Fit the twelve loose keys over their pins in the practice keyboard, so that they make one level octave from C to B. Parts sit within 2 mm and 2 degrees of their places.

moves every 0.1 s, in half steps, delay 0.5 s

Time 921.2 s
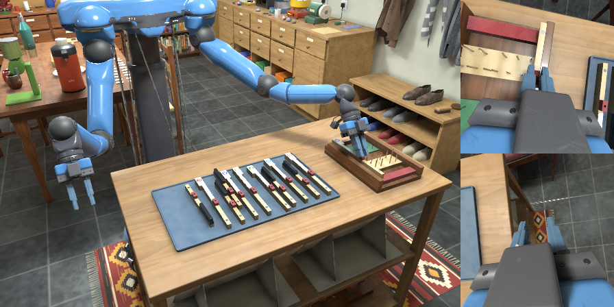C532 R393667445527579445410500455035e374670538 L615677521525578443409499459011e536640596

hold
hold
L505506494500500500510
L505506494500500500507
hold
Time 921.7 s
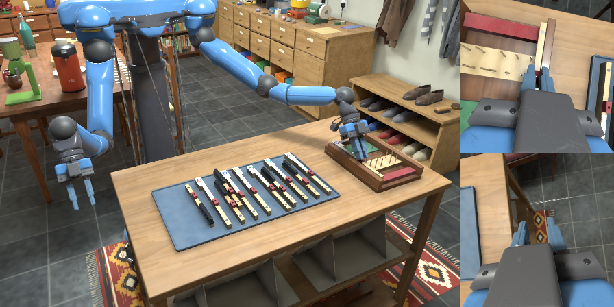C532 R393667445527579445411500455035e374670538 L615679521525578443409500459011e535640596

hold
hold
hold
L505500496
L505492496
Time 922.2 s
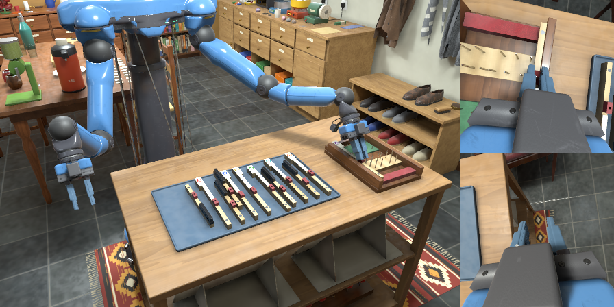C532 R393667445528579445410500455035e374670538 L615680521525578443409500459011e535640596

L506482496
L507470495
L496470491
L471478483
L447490473502500501515
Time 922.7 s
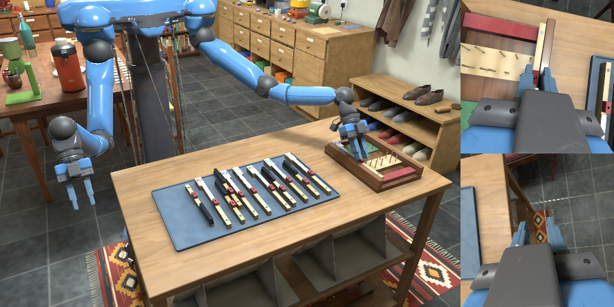C532 R393667445527579445410500455035e374670538 L614678521525578443409500459018e535640596

L425498462
L413504455
L408506455
L407504457
L407504457
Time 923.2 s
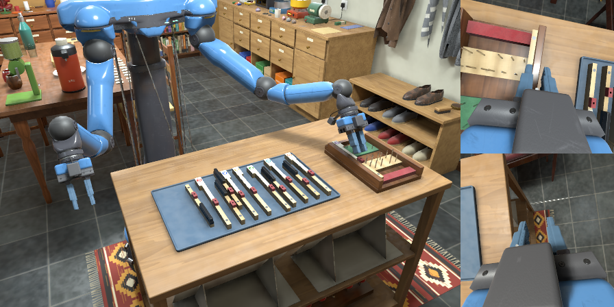C532 R393667445527579445410500455035e374670538 L610671519525578443409500459018e534642595

L408504455
L408504455
L407504454
L407504457
L407504457
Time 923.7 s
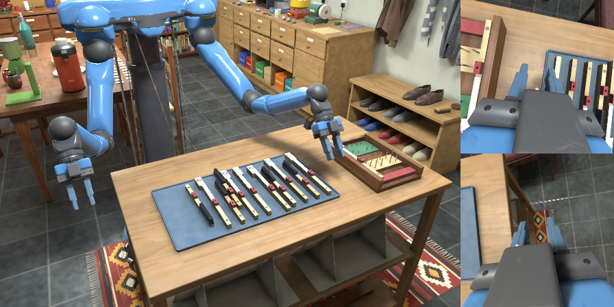C532 R393667445527579445410500455035e374670538 L582671507525579444409500459033e517657591

L407504457
L407504454
L407504454
L407504457
L407504457500498500500
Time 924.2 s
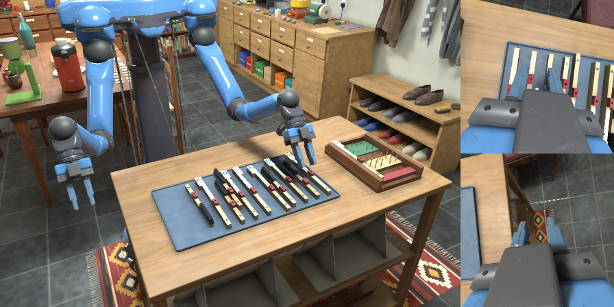C532 R393667445527579445410500455035e374670538 L555671496525579444409500459033e503662586

L407506457
L406512456
L406520456
L406528456
L417528460
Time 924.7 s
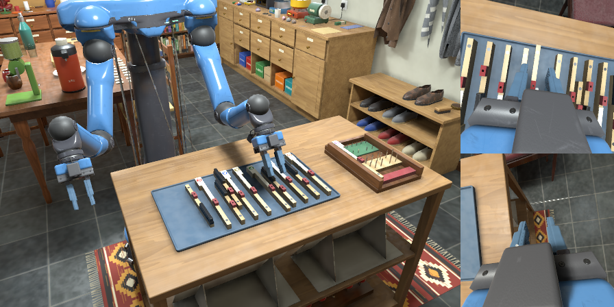C532 R393667445527579445410500455035e374670538 L529671485525579444409500459033e491663581

L439522471
L463514481
L483508489
hold
hold
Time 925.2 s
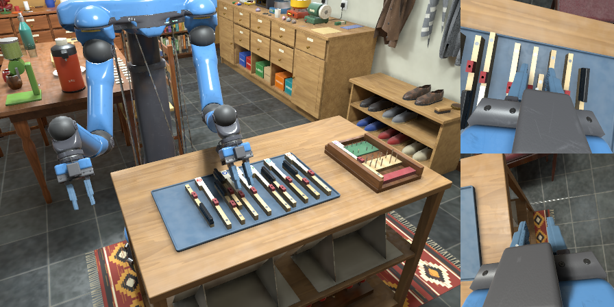C532 R392667445527579445410500455035e374670538 L503675474526579444409500458033e478662577

hold
L502504496502500501500
L502506496
L503514495
L503526495
L503538495
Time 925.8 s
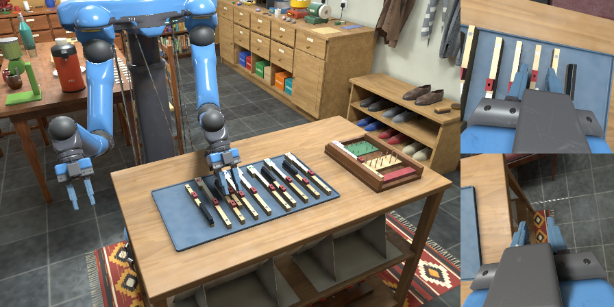C532 R393667445528579445410500455035e374670538 L498677472526579444409500458033e476662576

L503544495
L503540495
L501530494
L501518494
hold
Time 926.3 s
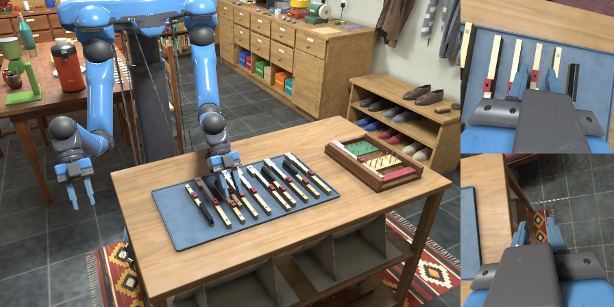C532 R393667445528579445410500455035e374670538 L498681471525579444409500458033e476662577

hold
L502504496500500500466
hold
hold
hold
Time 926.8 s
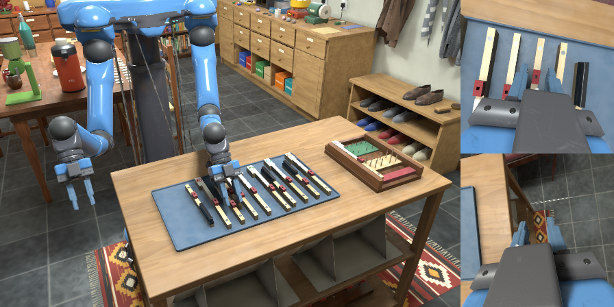C532 R393667445528579445410500455035e374670538 L498687471525579444409500458033e476663578

hold
hold
L500502496
L500490496
L502474496
L502458496
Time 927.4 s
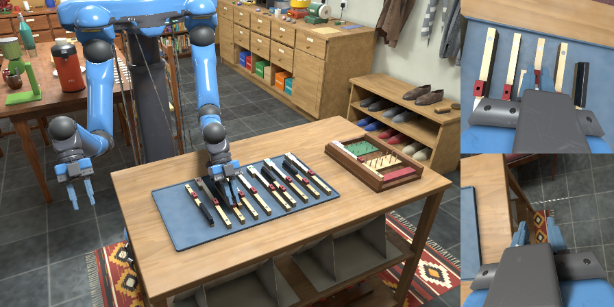C532 R393667445528579445410500455035e374670538 L498687471525579444409500458012e476663578

L504448497
L521442502
L544444507
L569456515
L587470520
L595488522
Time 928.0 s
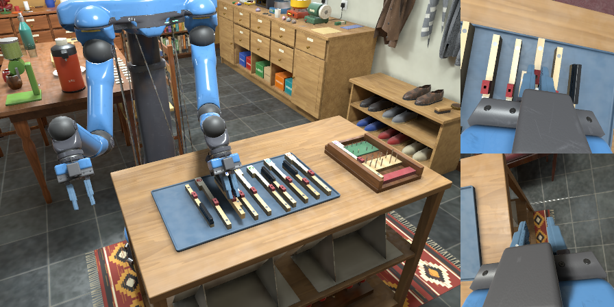C532 R393667445528579445410500455035e374670538 L498678471525579444409500458012e476661576

L595500522
L594504523
L594504523501502498500
L594504523
L594504523500500500500
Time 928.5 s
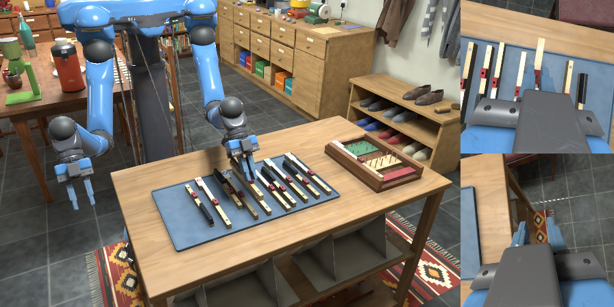C532 R393667445528579445411500455035e374670538 L517667476525579444409500459012e486658575

L595504524
L595502524
L594504523
L594504523
L595502522
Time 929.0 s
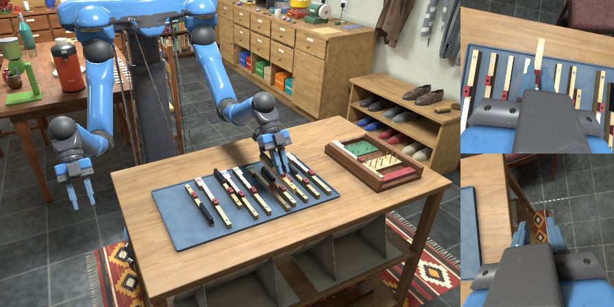C532 R393667445528579445411500455035e374670538 L543667484525579444409500459012e499657578

L593504521
L574504518
L553502511
L529502504
hold
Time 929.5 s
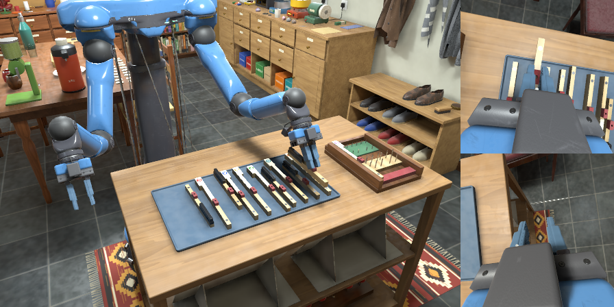C532 R393667445528579445411500455035e374670538 L569667491525579444409500459012e512651581

hold
hold
hold
L503504495500502500500 B500503500
B500512500
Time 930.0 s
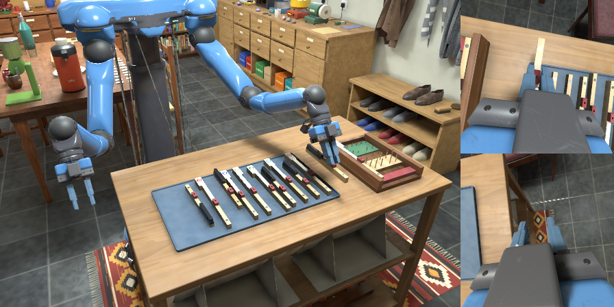C532 R393667445527579445410500455035e374670538 L581667495525579444409500459012e518647583

B500525500
B500538500
B500548500
B500554500
B500555500
B500552499
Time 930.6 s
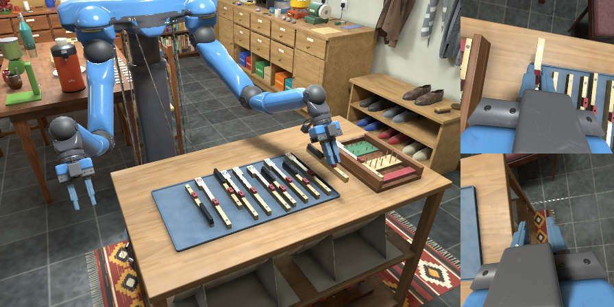C532 R395667446528579446411501455035e379670541 L583666496525579444408501460012e523647585

B500546499
B500536500
B500524500
B500510500
hold
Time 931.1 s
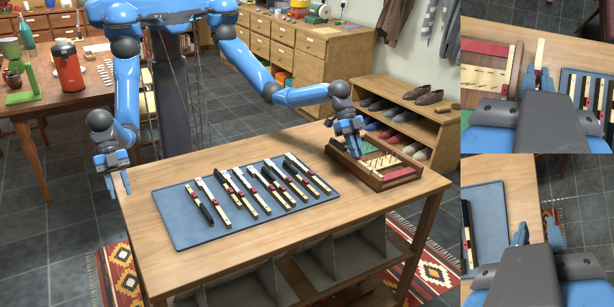C532 R421666459527579445411500455035e405670553 L610667508525579444408500460012e549647597

hold
hold
hold
hold
hold
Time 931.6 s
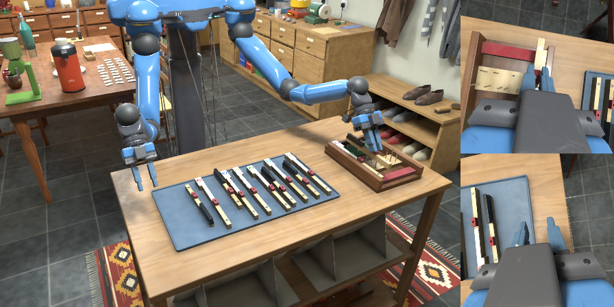C532 R434666465527579445410500456035e415670558 L623667514524579444408500460012e559647602

hold
hold
L502502496
hold
L504504497
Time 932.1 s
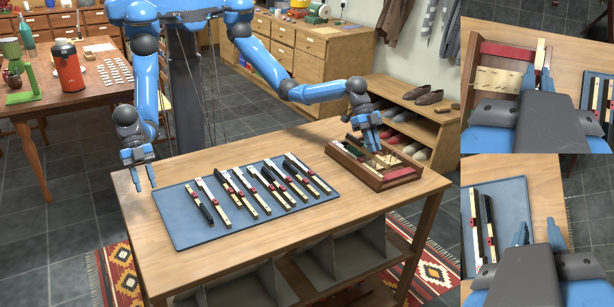C532 R433667465527579445410500455035e415670558 L622667514525579444408500460012e559647602

L501504498
L501506498
L502508496
L502512496
L504514497
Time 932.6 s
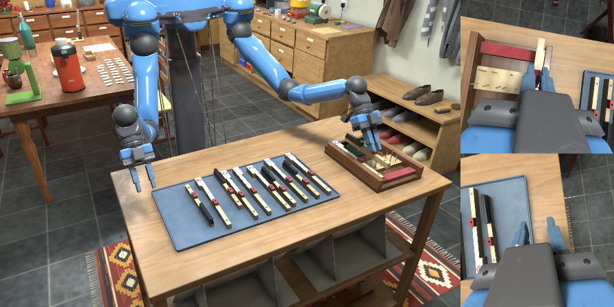C532 R433667465527579445410500456035e415670558 L621667514525579444408500460012e559647602

L504512497
L505510496
L503506495
hold
hold
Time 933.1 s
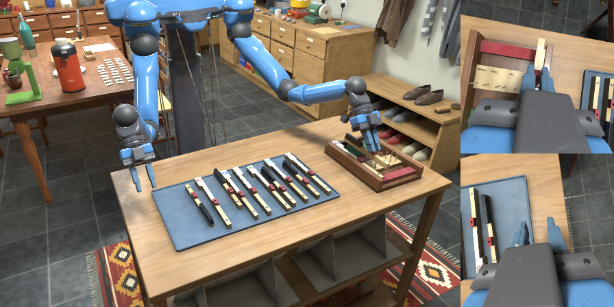C532 R433667465527579445410500456035e415670558 L621668514525579444408500460012e559648602

hold
L504506497
L504512497
L506514496498498499500
L505512496
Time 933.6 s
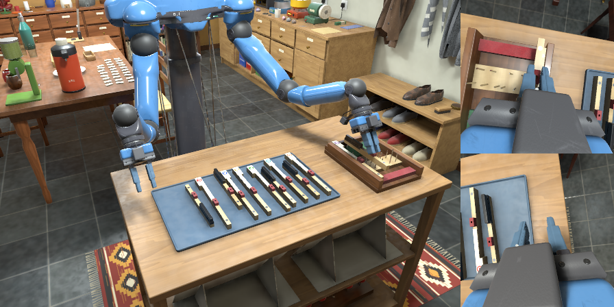C532 R433667465527579445410500456035e415670558 L621669514525579444408500460012e559648603

L504510497
L504512497
L505514496
L503514495
L503514495
L505516496
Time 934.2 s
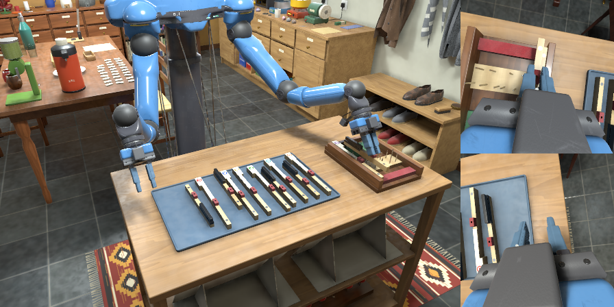C532 R433667465527579445410500456035e415670558 L622671514526578443409500459012e558650603

L505516496
L502514496
L502514496
L501514494
L501516494
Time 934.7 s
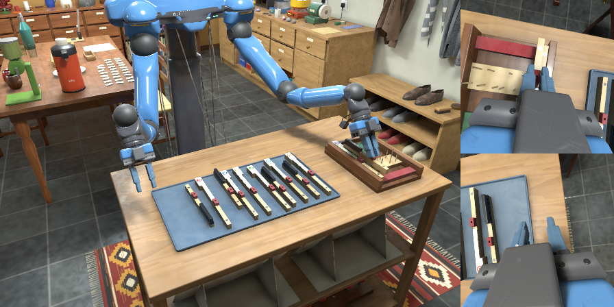C532 R433667465527579445410500456035e415670558 L622674514526578443409500459012e558650604

L502516496
L502514496
L502512496
L502512496
L503512495
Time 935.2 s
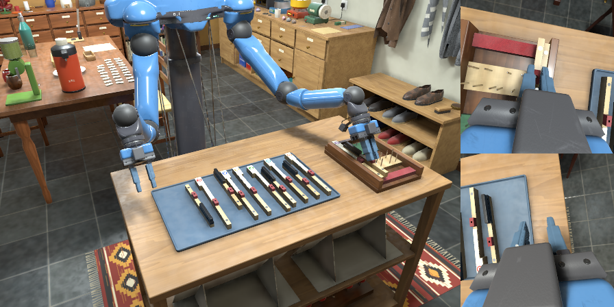C532 R433667465527579445410500456035e415670558 L622677514526578443409500459012e557651604

hold
L503506495
hold
hold
L505506496502500501510
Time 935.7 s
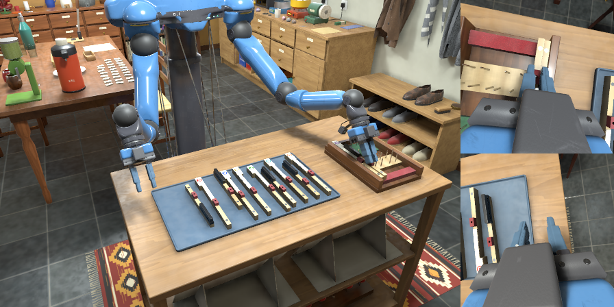C532 R433667465527579445410500456035e415670558 L621680514525579444409501459012e557652604

L505506496502500501506
hold
L502504496
hold
hold
L505500496
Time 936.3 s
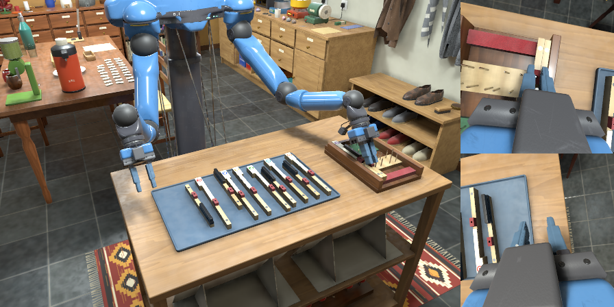C532 R433667465527579445410500456035e415670558 L621680514525579444409501460012e557652604

L505492496
L503480495
L503472495
L492470494
L471478490
